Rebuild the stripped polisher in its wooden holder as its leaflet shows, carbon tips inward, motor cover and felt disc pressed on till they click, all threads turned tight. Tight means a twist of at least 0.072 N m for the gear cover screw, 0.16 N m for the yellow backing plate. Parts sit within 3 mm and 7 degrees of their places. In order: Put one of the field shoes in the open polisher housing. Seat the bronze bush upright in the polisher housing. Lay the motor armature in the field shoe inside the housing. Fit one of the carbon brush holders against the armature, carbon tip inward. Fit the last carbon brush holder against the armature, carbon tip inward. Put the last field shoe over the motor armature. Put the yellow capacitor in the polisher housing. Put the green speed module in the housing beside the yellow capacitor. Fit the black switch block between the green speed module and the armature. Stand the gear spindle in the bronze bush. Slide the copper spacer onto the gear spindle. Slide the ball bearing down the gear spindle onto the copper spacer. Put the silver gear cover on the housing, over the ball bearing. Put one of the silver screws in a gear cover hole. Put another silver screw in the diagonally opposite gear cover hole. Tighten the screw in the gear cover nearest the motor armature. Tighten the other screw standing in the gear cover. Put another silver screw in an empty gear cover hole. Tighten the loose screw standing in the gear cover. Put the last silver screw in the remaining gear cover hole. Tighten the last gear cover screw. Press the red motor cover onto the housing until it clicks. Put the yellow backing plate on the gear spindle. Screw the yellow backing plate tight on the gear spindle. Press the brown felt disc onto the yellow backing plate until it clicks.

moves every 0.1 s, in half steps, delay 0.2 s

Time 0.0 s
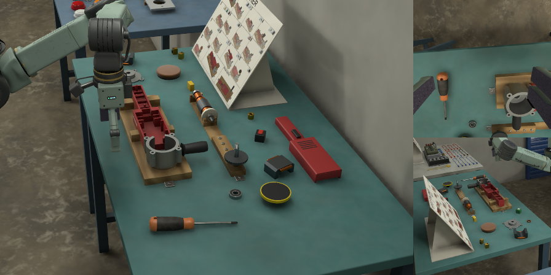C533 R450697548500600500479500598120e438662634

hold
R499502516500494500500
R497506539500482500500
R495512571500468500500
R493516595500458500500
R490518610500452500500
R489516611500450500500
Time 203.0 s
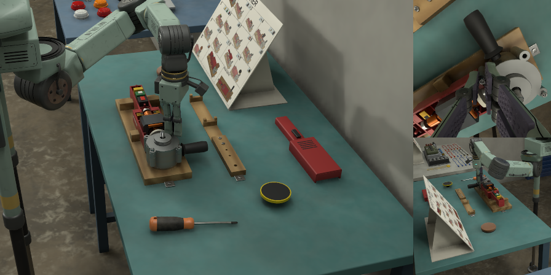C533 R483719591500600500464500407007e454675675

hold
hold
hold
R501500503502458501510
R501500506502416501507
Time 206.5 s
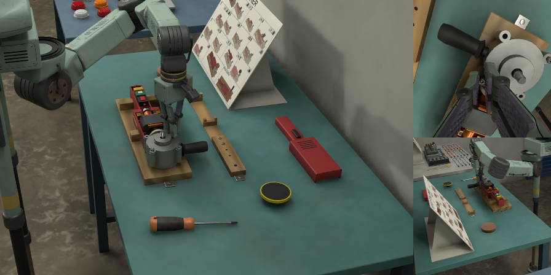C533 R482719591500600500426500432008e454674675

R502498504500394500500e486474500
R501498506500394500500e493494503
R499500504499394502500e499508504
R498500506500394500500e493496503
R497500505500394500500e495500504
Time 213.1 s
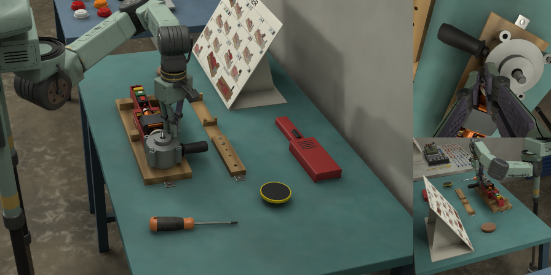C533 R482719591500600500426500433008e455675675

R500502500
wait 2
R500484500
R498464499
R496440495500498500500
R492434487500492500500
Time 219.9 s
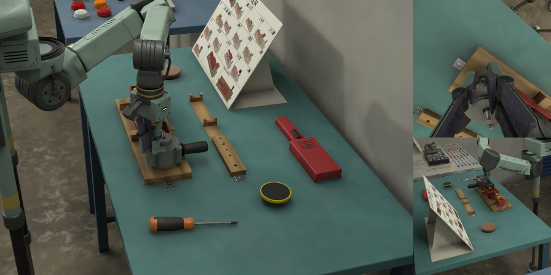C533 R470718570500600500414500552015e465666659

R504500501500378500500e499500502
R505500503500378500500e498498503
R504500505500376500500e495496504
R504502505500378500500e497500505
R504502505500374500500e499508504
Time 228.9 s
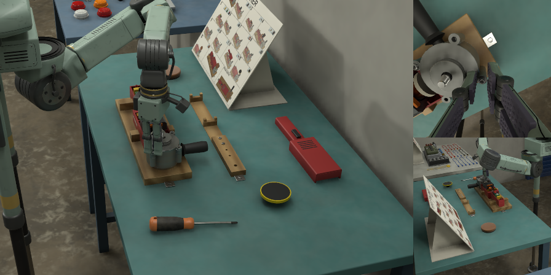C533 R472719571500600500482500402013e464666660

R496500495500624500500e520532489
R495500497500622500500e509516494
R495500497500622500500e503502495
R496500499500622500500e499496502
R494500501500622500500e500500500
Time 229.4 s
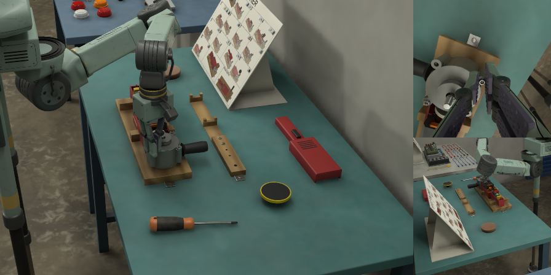C533 R471719569500600500415500448008e469675658

R496500502500622500500e498500503
R498500503500624500500e501504503
R498500503500622500500e499502504
R499500504501622498500e497496505
R501500506501624498500e493492507
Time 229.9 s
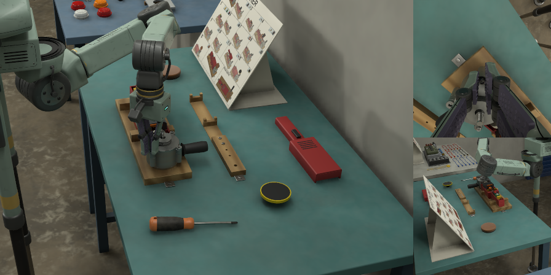C533 R469719569500600500415500552008e470675658

R503500507500622500500e495500507
R504500505500622500500e496500509
R504500505498624499500e497502505
R507500505499622497500e497500505
R507500505499616497500e492490504
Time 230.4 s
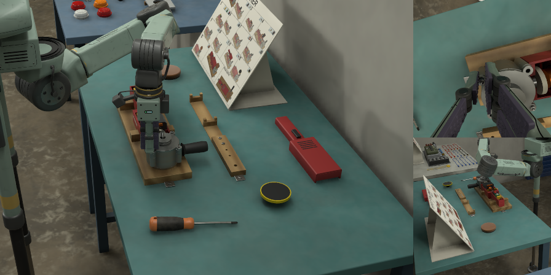C533 R468719571499600500508500600008e469675660

R506500502498576499500e490486508
hold
hold
hold
R501500496501450498510
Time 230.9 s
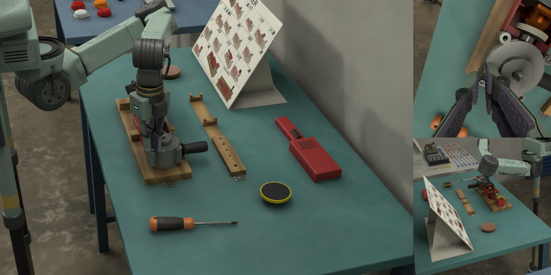C533 R469719572499600500575500566008e467674661

R500498493501402498507
R500498493500376500500e478452500
R499498494498376499500e488476499
R501498496498376499500e497490498
R502500494500376500500e505502496
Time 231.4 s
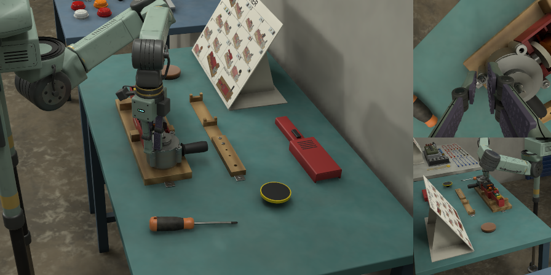C533 R469719571500600501529499596015e464667661

R502500494500378500500e506504495
R503500495500378500500e502498497
R505500496500374500500e501498498
R507500497500374500500e504504498
R506500499500376500500e500500500
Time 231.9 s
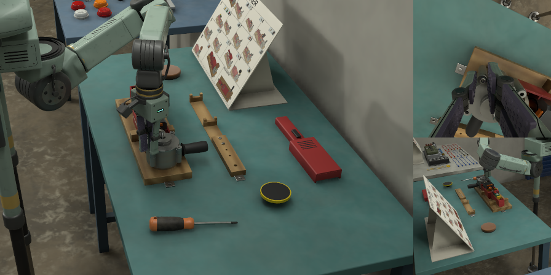C533 R469718570500600500429500570015e465666660

R506500499500378500500e501500498
R506500502500376500500e503508502
R506500502500376500500e498498503
R505500503500378500500e495496504
R504500505500378500500e497502505
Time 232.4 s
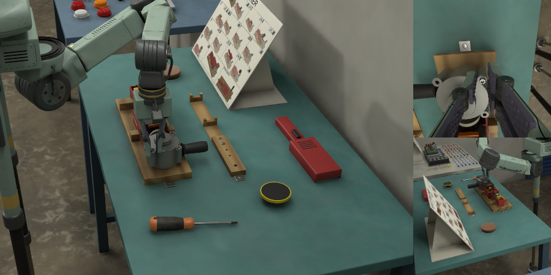C533 R471718569500600500405500468015e465666659

R503502507500376500500e497504505
R501504506500390500485e502512504
R499502502500474500500e517532497
R498500496500564500500
R499500494500614500500
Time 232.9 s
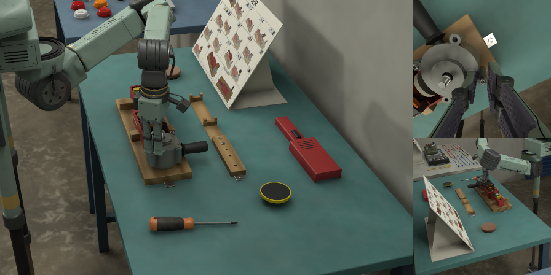C533 R472719571500600500482500402015e464667661

R496502495501624498500e517526490
R496500495500622500500e502498497
R495500497500624500500e502500497
R496500499500624500500e500500500
R496500499500622500500e503506499
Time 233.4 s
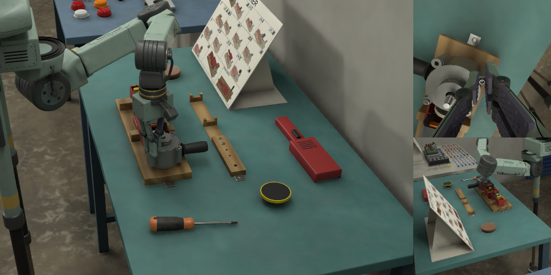C533 R471719570500600500415500447008e469674658

R496500502500624500500e501504503
R496500502500624500500e497496505
R498500503500626500500e498502506
R499500504500624500500e497502508
R501500506500620500500e494494505
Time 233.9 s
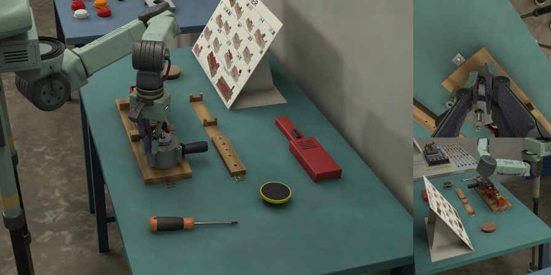C533 R469719570500600500414500551007e469675658

R501500506500622500500e494494505
R503500507499622497500e495498504
R504500505498622499500e497502505
R505500503498624499500e499506504
R505500503500616500500e497498505
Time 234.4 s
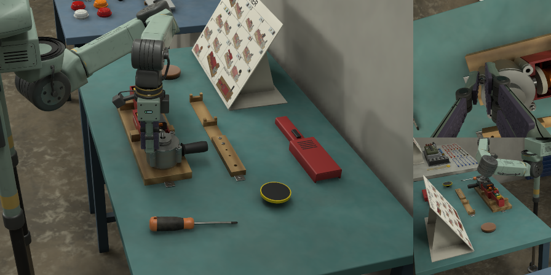C533 R469719571499600500507500600007e469675660

R504500501499574497500e495492504
R503500499499532497500
hold
hold
R501500496500450500510
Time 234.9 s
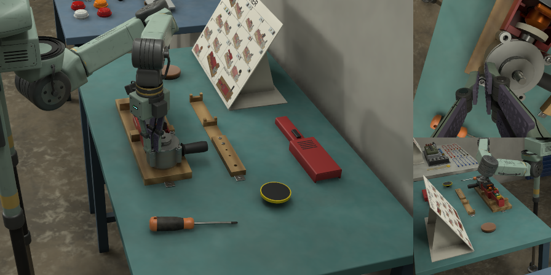C533 R469719572500600500575500566007e468675661

R500498493500400500507
R500498493500376500500e474446502
R499498494498378499500e483466500
R501498496498378499500e497492498
R501498496500376500500e505502496
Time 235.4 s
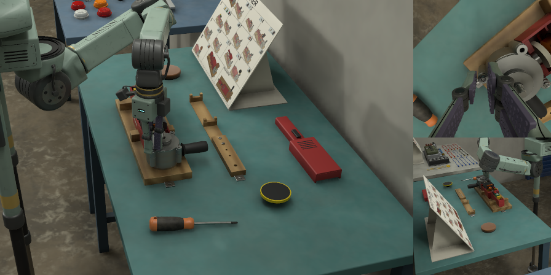C533 R469719571500600501529499596015e465667660

R502500494499376502500e503500495
R503500495500376500500e502498497
R505500496500374500500e505506496
R507500497500376500500e504504498
R506500499500376500500e500498500
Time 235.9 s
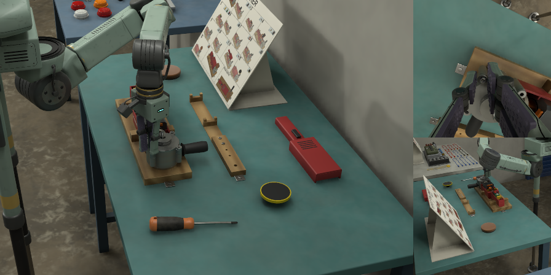C533 R469718570500600500429500570015e465666660

R506500499500374500500e503504499
R506500502500376500500e496496502
R506500502500378500500e496496502
R504500505500374500500e498502503
R504502505500378500500e499506504
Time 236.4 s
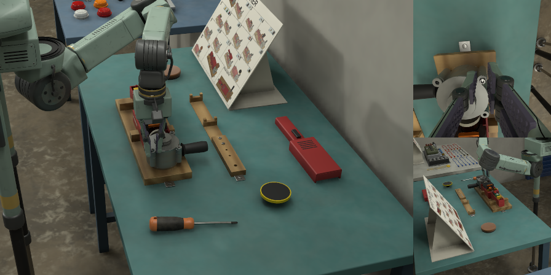C533 R471718569499600500405499469015e465666659

R503502507500378500500e497502505
R501504506500392500485e497500501
R500502500500472500500e511522498
R499502497500562500500
R499502494500612500500
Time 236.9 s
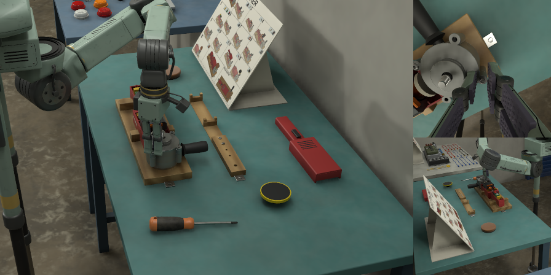C533 R472719571500600500482500402014e464666661

R496502495501622498500e520530489
R496502495500622500500e513518492
R497502498500622500500e504504498
R496500499500620500500e501502498
R496500499500620500500e501502503
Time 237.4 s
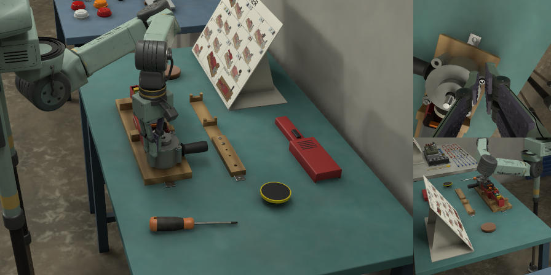C533 R471719570500600500416500446008e469675658

R496500502500624500500e496494502
R496500502500626500500e498500506
R498500503500624500500e499504504
R498500503500624500500e499504504
R498500503500622500500e498502506
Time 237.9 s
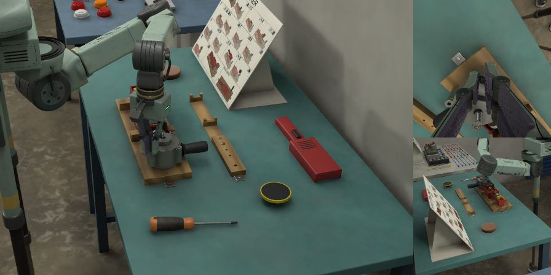C533 R469719570500600500413500548008e469675658

R499500504498622499500e495498504
R499500504500622500500e493492507
R499500504500614500500e498502503
R501500503500574500500
R502500501500532500500
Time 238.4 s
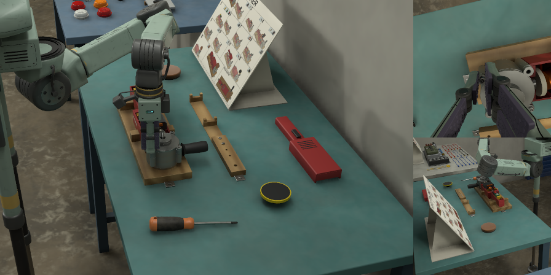C533 R469719571500600500502500600008e468675660

hold
hold
R500500500500512500500
R502500501500526500500e496492502
R502500501500534500500e489478505
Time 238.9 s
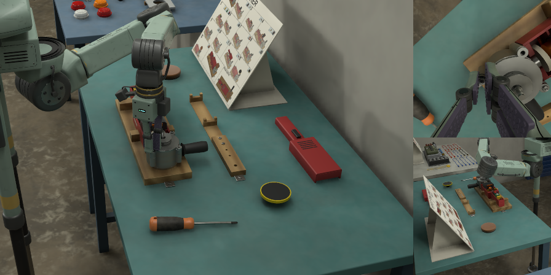C533 R469719571500600500535500594007e469677660

R502500501500534500500
R502500501500534500500
R502500501500532500500
R500500500500492500500
R500500500500480500500
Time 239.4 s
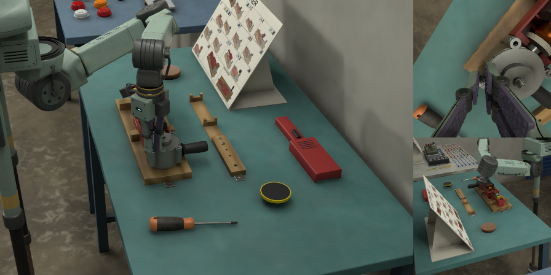C533 R469719572499600500559500581007e468676660

hold
hold
hold
R500500500500500500510
R500500500500500500508
hold
